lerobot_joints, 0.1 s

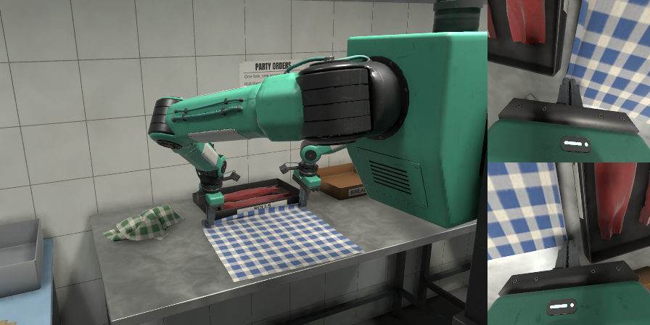R joints 76 26 -107 70 74 -57 -33, 710 -178 18, 20 -1 -98, 98 -7 20, 2. L joints 81 21 -117 62 87 -50 -48, 740 177 18, 21 -2 -98, -98 8 -21, 2. Torso joints 779. Base. Camera -421 677 567, 85 -46 -27, -48 -87 -3
{"right_j1.pos": 75.9, "right_j2.pos": 25.9, "right_j3.pos": -106.7, "right_j4.pos": 70.3, "right_j5.pos": 74.1, "right_j6.pos": -57.3, "right_j7.pos": -32.9, "right_grip.pos": 2, "left_j1.pos": 80.6, "left_j2.pos": 21.4, "left_j3.pos": -116.6, "left_j4.pos": 62.5, "left_j5.pos": 87.2, "left_j6.pos": -49.9, "left_j7.pos": -47.9, "left_grip.pos": 2, "t1.pos": 779.3, "forward.pos": 0.0, "left.pos": 0.0, "turn_left.pos": 0.0}

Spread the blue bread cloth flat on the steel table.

{"right_j1.pos": 75.7, "right_j2.pos": 25.0, "right_j3.pos": -106.5, "right_j4.pos": 69.3, "right_j5.pos": 74.2, "right_j6.pos": -57.4, "right_j7.pos": -33.0, "right_grip.pos": 4, "left_j1.pos": 80.0, "left_j2.pos": 21.5, "left_j3.pos": -115.9, "left_j4.pos": 60.5, "left_j5.pos": 87.9, "left_j6.pos": -49.9, "left_j7.pos": -50.2, "left_grip.pos": 4, "t1.pos": 779.2, "forward.pos": 0.1, "left.pos": 0.0, "turn_left.pos": 0.0}
